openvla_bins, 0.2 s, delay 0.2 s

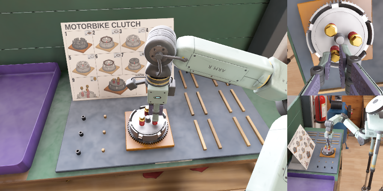R 38 59 602, 0 69 72, 7 -72 69, 13. Camera 590, 0 -69 -72

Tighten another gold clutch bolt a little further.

128 128 128 128 168 169 0
